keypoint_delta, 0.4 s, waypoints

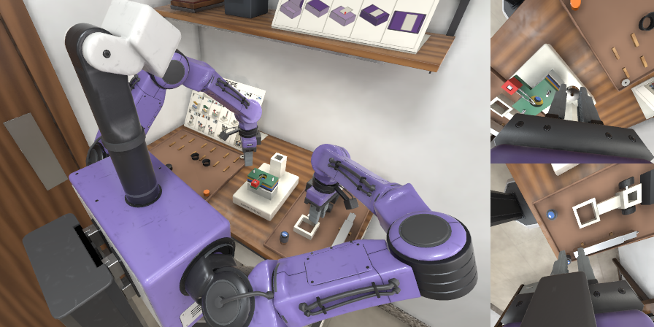R 209 641 525, 0 100 0, 72 0 70, 22. L 8 666 815, 1 100 1, -13 -1 99, 24. Base. Camera 812, 0 64 77, 100 0 0

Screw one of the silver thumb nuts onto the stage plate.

R500500500500500499500500499 L522488462498501489502501505 B500500500
